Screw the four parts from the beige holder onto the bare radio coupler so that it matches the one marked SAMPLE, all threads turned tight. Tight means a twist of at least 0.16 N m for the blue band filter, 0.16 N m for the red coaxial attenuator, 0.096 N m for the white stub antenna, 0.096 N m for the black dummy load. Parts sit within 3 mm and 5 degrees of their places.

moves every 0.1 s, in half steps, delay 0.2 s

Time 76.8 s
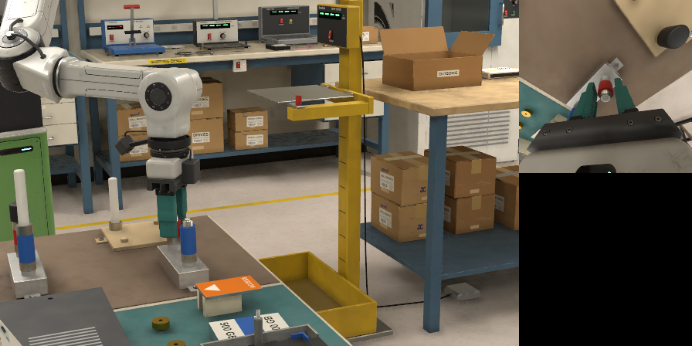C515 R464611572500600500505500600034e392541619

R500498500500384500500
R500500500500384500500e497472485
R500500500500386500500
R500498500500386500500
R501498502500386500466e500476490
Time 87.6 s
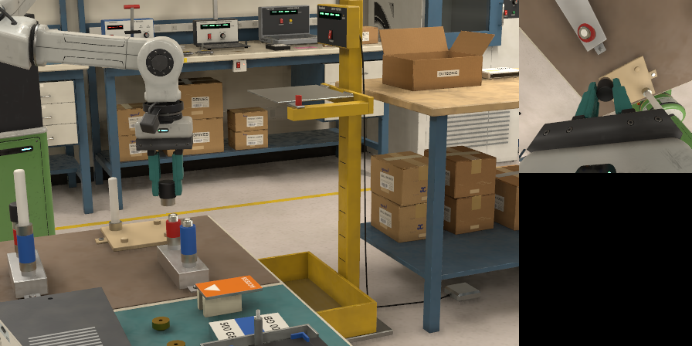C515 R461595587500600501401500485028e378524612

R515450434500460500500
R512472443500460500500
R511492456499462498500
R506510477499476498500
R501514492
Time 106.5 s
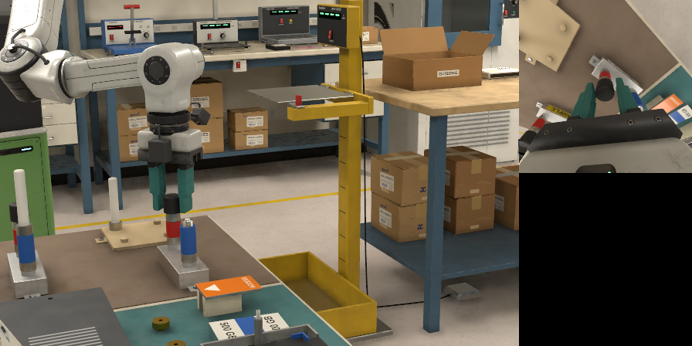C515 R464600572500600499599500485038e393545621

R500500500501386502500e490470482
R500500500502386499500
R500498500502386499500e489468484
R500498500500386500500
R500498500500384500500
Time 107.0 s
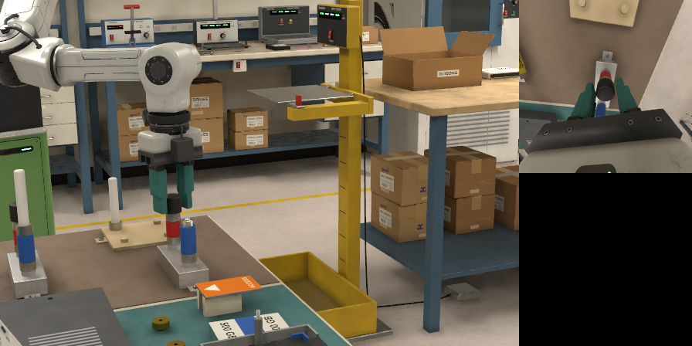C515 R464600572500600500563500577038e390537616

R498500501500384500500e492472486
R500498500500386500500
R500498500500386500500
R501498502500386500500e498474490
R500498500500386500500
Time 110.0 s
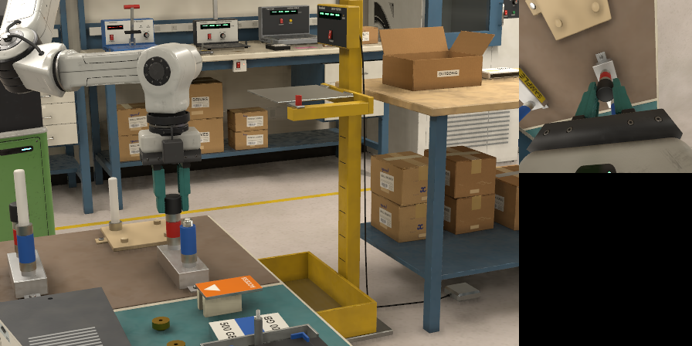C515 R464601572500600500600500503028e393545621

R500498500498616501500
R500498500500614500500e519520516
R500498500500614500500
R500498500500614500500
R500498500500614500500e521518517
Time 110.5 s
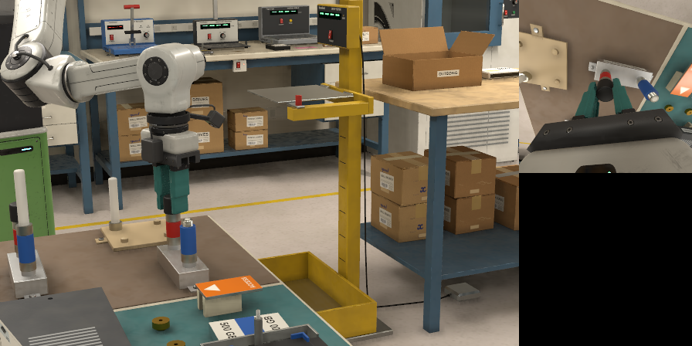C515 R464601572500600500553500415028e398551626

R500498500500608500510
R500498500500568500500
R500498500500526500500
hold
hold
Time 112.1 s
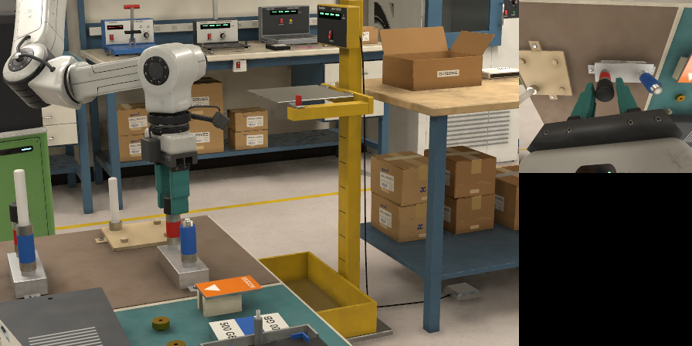C515 R464601572500600500578500437038e396549624

R500498500503386500500e485472481
R501498502501384502500
R500498500500386500500e486468480
R500500500500386500500
R499498498500386500500
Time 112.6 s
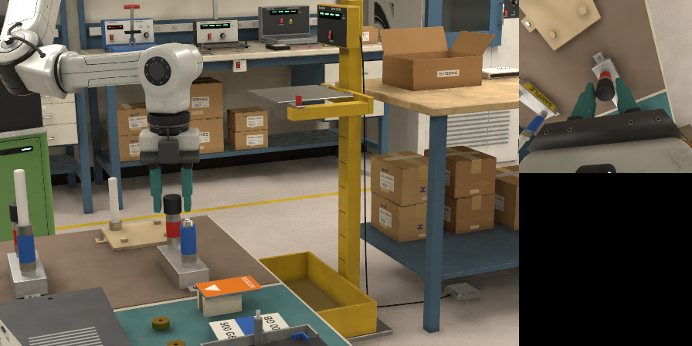C515 R464601572500600500594501535038e392541619

R500500500502386499500e491472484
R500498500500386500500
R498498501500386500500
R501498502500386500500e495470486
R500498500500386500500
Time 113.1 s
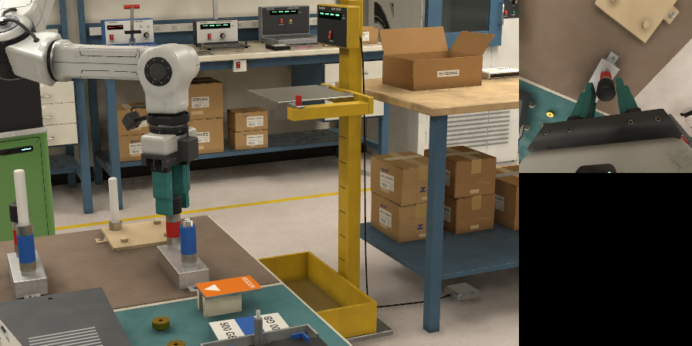C515 R464601572500600499527501596038e389535615

R500500500500384500500
R500500503500384500500e495474489
R500498500500386500500
R500498500500386500500
R500498500500386500500e501476492
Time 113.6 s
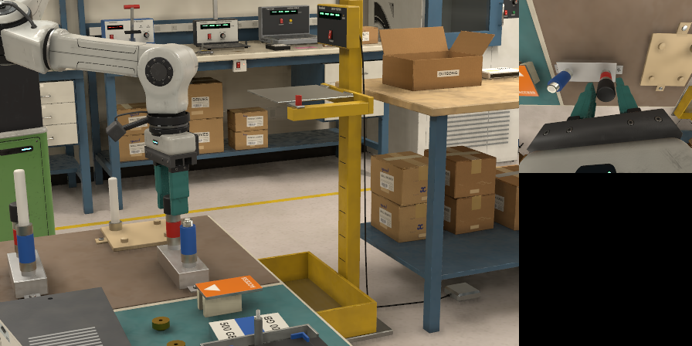C515 R464601572500600500423500564038e389527612

R500498500500386500500
R500498500500386500500
R500500500500386500462e503478493
R500500500500386500500
R500498500500400500500
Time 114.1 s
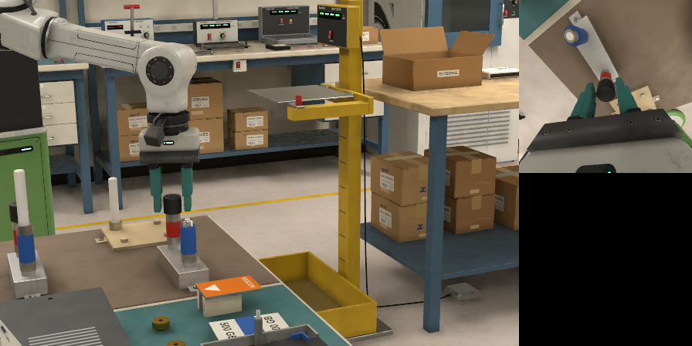C515 R464601572500600500406500466038e389522610

R498500501500478500500
R500498500500562500500e498506501
R500498500500606500500
R500498500500614500500
R500498500500614500500e497518507
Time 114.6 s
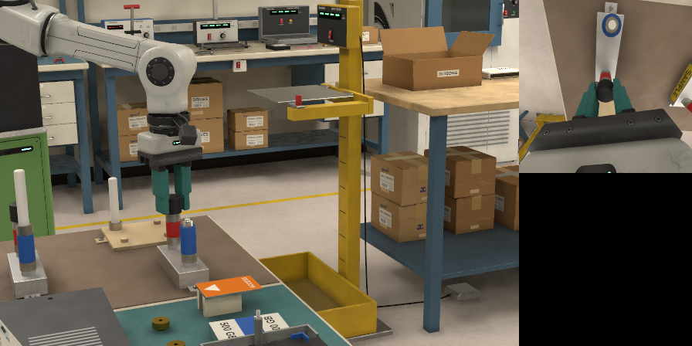C515 R464601572500600500405500467028e389522610

R500498500500616500500
R500498500500616500500
R500498500500614500500e499520508
R500498500500614500500
R502498499500614500500
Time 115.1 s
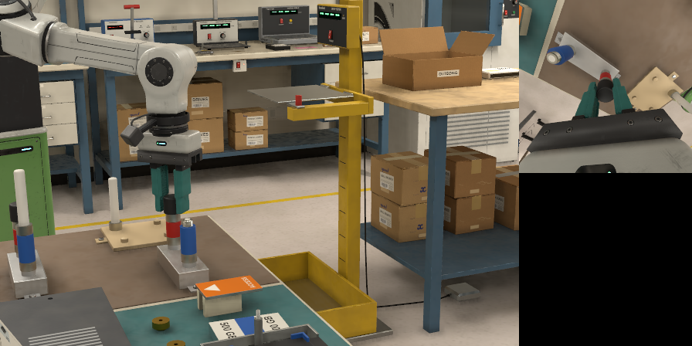C515 R464601572500600500418500557028e389527612

R502498499500616500500e500522510
R502498499500616500500
R502498499500614500500
R502498499500614500500e506526513
R502498499500614500500
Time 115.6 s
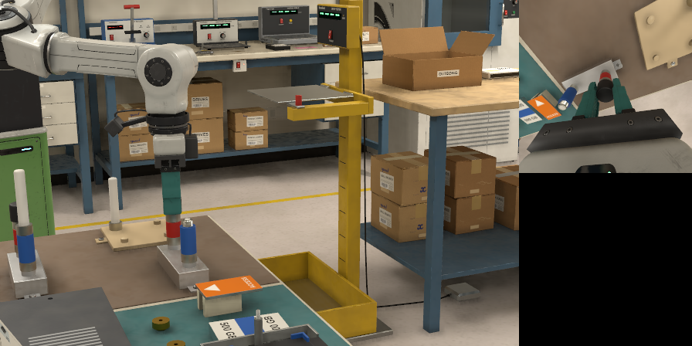C515 R464601572500600500509500600028e389534615

R502498499500616500500
R502498499500616500500e510526515
R502498499500614500500
R500498497500614500500e510524515
R500498497500616500500
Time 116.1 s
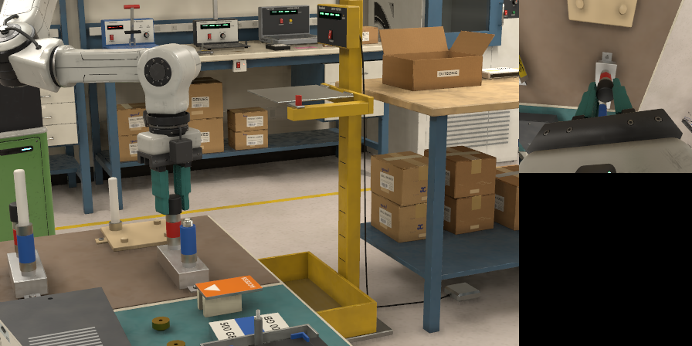C515 R464601572500600500594500534029e392541619

R500500500498620501500
R501500502498620501500e515526519
R501500502500618500500
R501500502500618500500
R502500503500618500500e519526521
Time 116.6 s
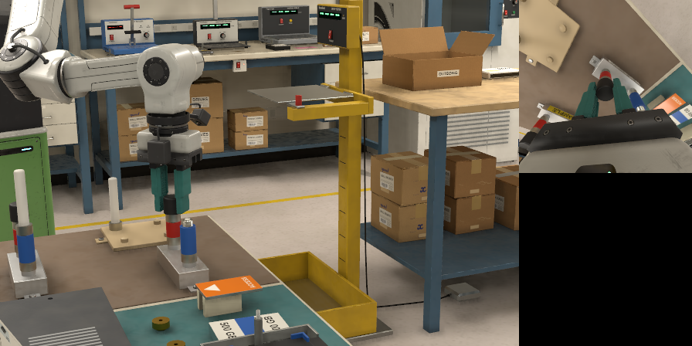C515 R463601572499600500583501444029e395548623

R503500500500610500500
R502502499499572498500
R503502500499530498500
hold
R502502499500504500500
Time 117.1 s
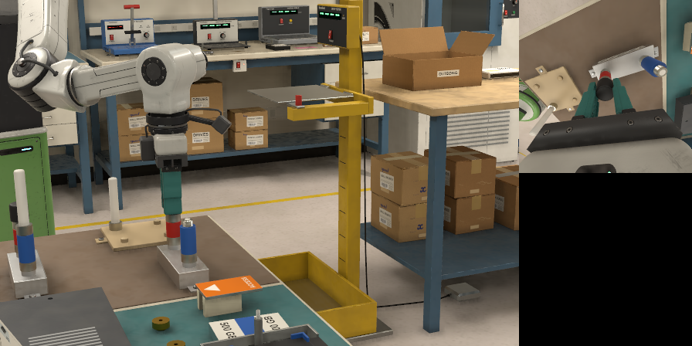C515 R464601572500600500515500401028e399553627

hold
hold
R502502499500502500524
hold
hold
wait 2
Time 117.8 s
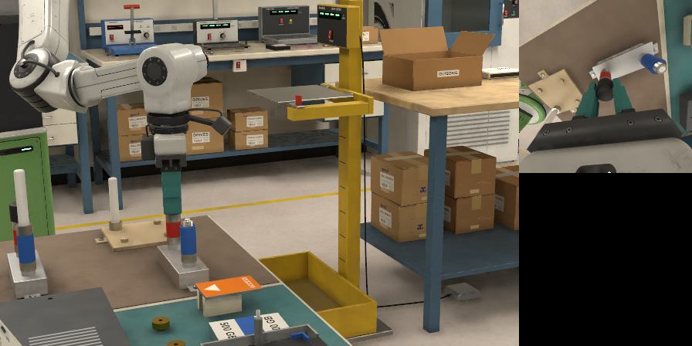C515 R464601572499600500514500401031e400553627

R501498502
hold
hold
hold
hold
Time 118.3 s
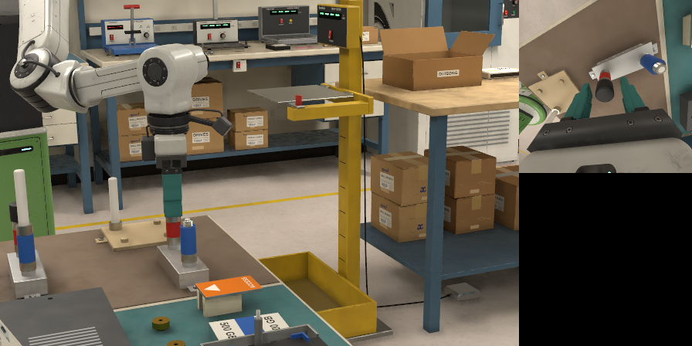C515 R464601572500600500513500401052e400553627

R500500500500452500500e487488492
R500500500500406500500
R497498500500386500500e476476480
R501498502500386500500
R498498501500386500500e479474480
R500500500502386499500
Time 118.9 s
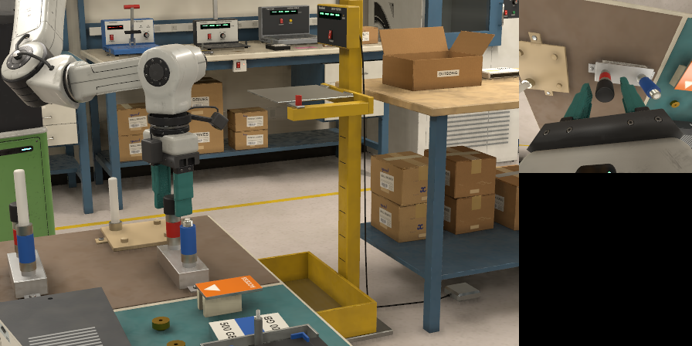C515 R464601572499600500577500436052e396548623

R499498498502386499500e483470480
R500500500500386500500
R500498500500386500500e485470481
R500498500500386500500
R500498500500384500500
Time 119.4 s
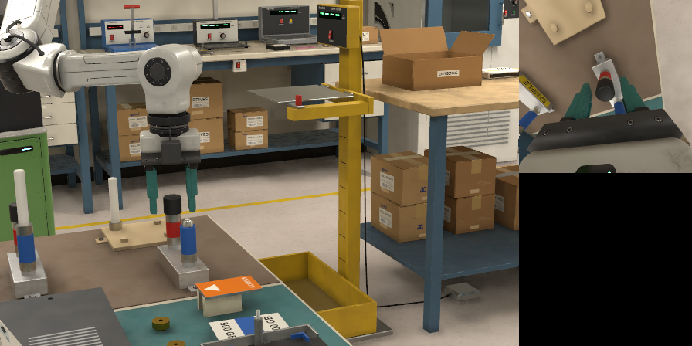C515 R464601572500600500594500534052e392541619

R500500503500384500500e491470484
R498500501500386500500
R499494498500392500500
R501474502500418500500
R498452504500446500500e487464485
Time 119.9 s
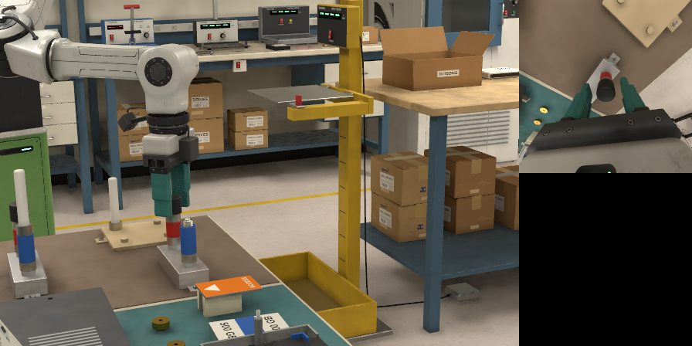C515 R464600572500600500511500599052e389534615

R482440523500460500500e464466486
R463440545501464502500e439476494
R448458566501466502500e423494505
R440478578500466500488e417504514
R436490584502464499500e414508521
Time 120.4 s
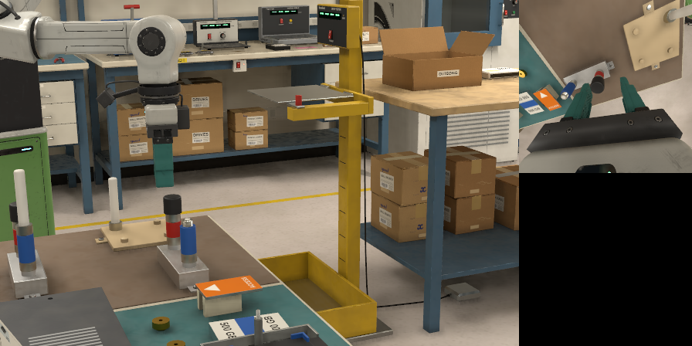C515 R457588580500600499478501597052e378528613

R435492585503464500500e418504523
R435494585501464502500
R436494584501466502500
R440498578501466502500
R447504571503464500500
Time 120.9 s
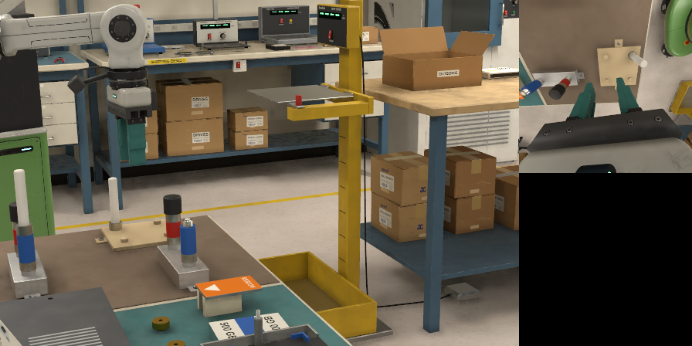C515 R441586602500600499447501585040e356529620

R459516553503464500500
R474524536500468500500
R487526519500480500500
R495522506
R498516501
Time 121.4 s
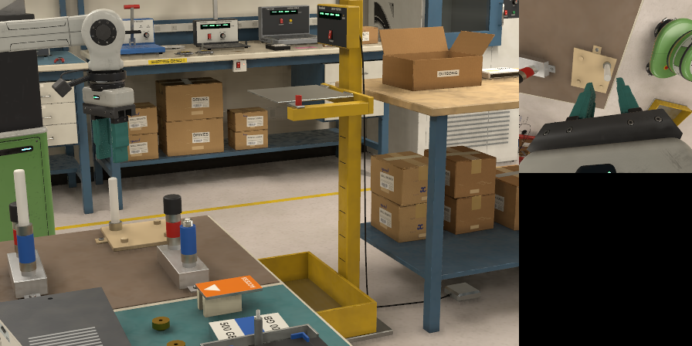C515 R432590615500600500426500567040e346530625

R500510500
hold
hold
hold
R500524500
R500548500
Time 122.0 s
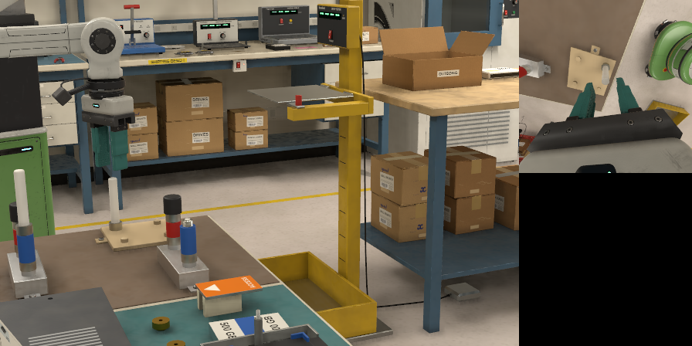C515 R431592615500600500425500567040e346531626

R500558500
R500556500
R500558500
R500556500
R500546500
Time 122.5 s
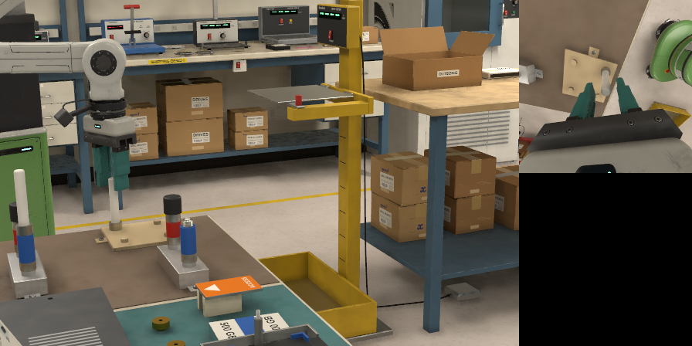C515 R431606615500600500425500567040e347538629

R500532500500500500460
R500520500
R500512500
hold
hold
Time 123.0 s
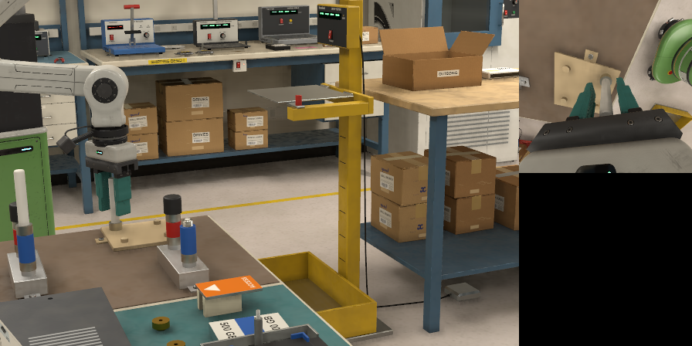C515 R431615614500600500425500567028e348541630

hold
hold
hold
hold
R500484500
R502466499500496500500
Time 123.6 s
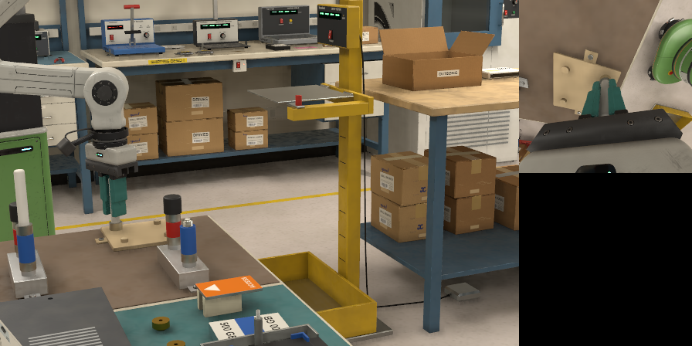C515 R431615614500600500425500567015e348541630

R508446490500482500500
R516432477500468500500
R528432453500462500500
R540440435500462500500
R549448424500460500500
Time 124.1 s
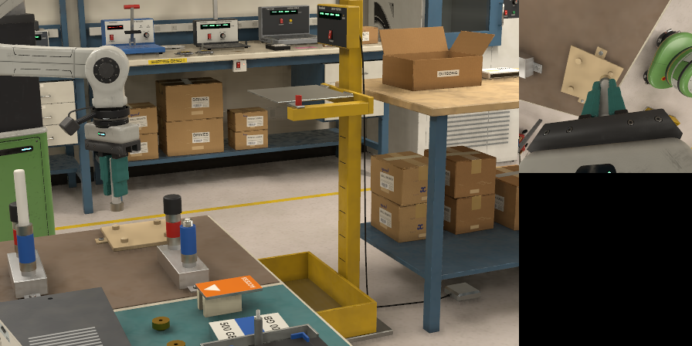C515 R435601609500600500414500551015e351532623

R554454421500460500500e561446455
R553458419500460500500e565448460
R553458419499462498500e566454466
R553458419499462498500e565458471
R553460419499460498500
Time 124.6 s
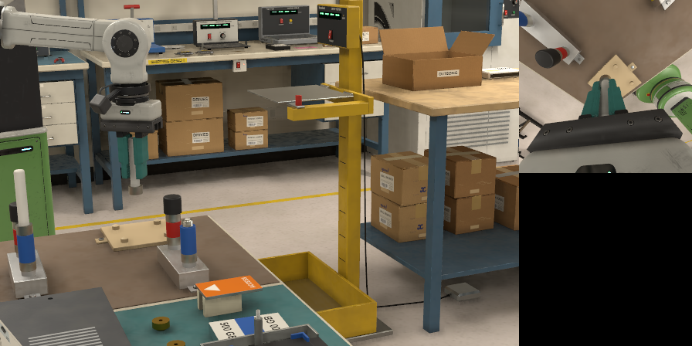C515 R449588586500600500401500514015e366518612

R552458417497460500500
R552458417497460500500
R553458419500460500500
R552462420500460500500
R549472424497460500500e592472499
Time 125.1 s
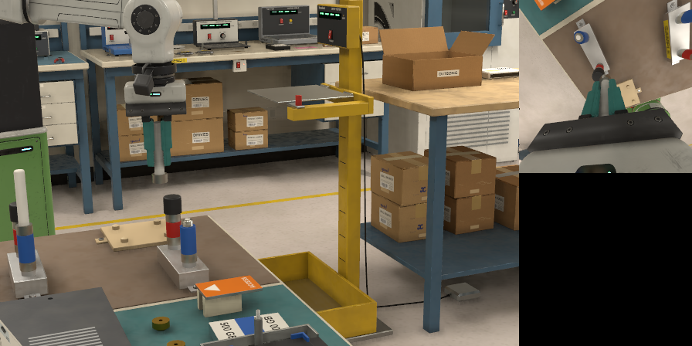C515 R462579567500600501402500481015e387509607

R544488430497460500500
R531512449497460500500
R517532471498462501500
R505534489498476501500
R500526497
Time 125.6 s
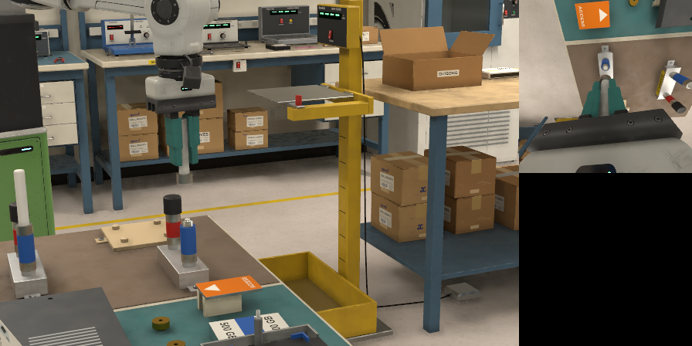C515 R472578551500600500415500448015e408508609

R499516498
R500510500
hold
hold
hold
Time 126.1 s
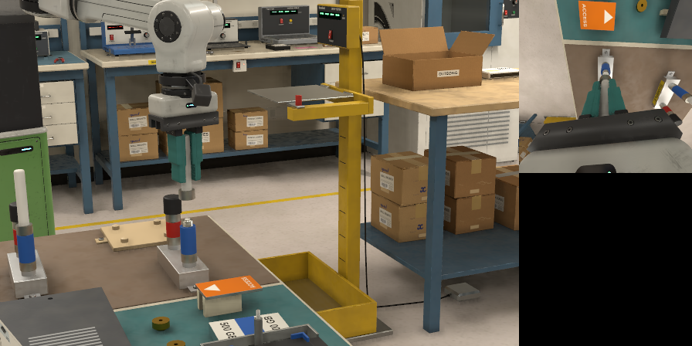C515 R472583551500600500417500444015e410510609

R498516501
R498532501
R500538503
R501530502
R500522500
R500516500
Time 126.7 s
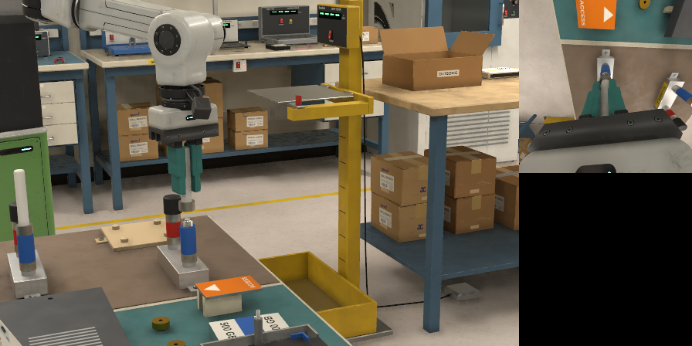C515 R472589551500600500417500445015e412514611

R498512501
R498512501
hold
hold
hold
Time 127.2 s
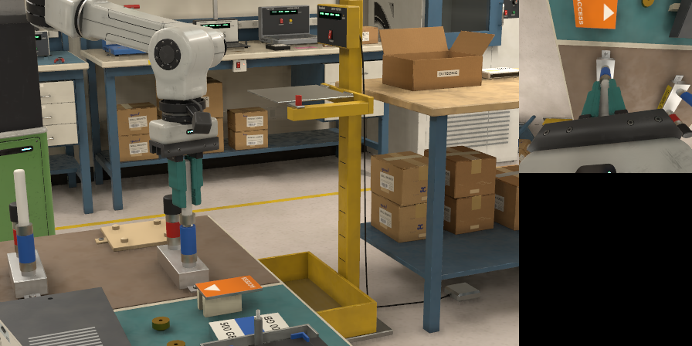C515 R472592551500600500417500444015e413516611

R500504500500546500500e501500502
R500504500500592500500
R498504501500614500500e496500501
R498504501499616498500
R498504501500616500500
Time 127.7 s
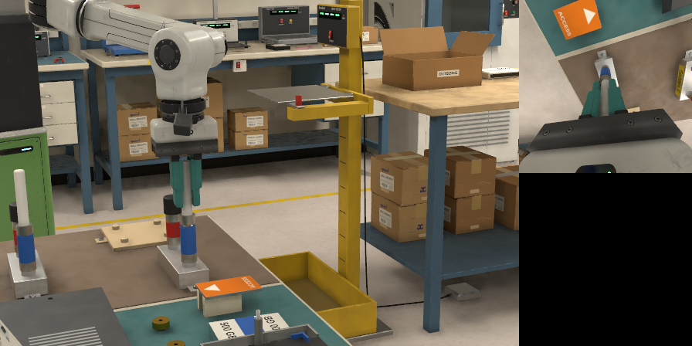C515 R472592551500600500400500493015e413516611

R500504500500616500500
R501504502498616501500e501506502
R501504502500616500500
R498504501500616500500
R498504501498616501500e500504500
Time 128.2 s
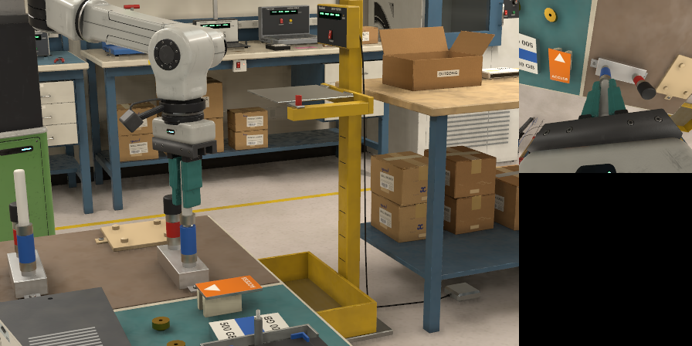C515 R472592551500600500444500583015e412517611

R498504501500618500500
R500504500500618500500
R501504502500616500500
R501502502500616500500e501506502
R500502500500616500500
